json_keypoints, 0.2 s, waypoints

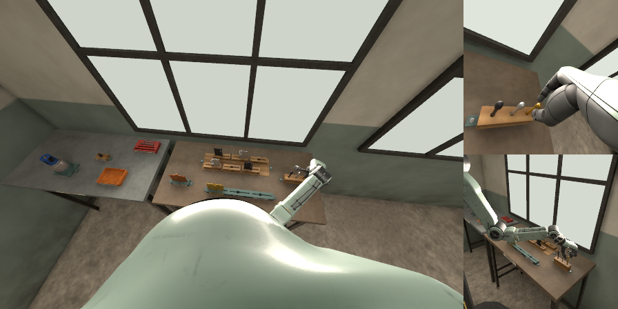R 435 -545 962, 5 -6 -100, 67 -74 8, 11, tips 20 34 148, 21 76 150, 8 53 90, -14 49 80. Base. Camera 100 -14 1795, 55 -11 -83, -19 -98 0
{"arm": {"points": [428.4, -537.4, 1081.3, 424.4, -533.5, 960.4, 445.1, -556.3, 963.0], "thumb": [19.7, 34.4, 148.5], "index": [20.9, 76.3, 150.1], "middle": [8.2, 52.5, 89.9], "ring": [-13.5, 48.8, 79.9]}, "base": [0.0, 0.0, 0.000]}

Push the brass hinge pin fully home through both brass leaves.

{"arm": {"points": [428.4, -537.4, 1081.3, 426.4, -535.7, 960.7, 443.1, -554.1, 962.7], "thumb": [19.6, 38.0, 148.5], "index": [20.9, 71.4, 150.1], "middle": [8.2, 52.6, 90.0], "ring": [-13.5, 48.7, 80.3]}, "base": [-0.2, 0.0, 0.000]}
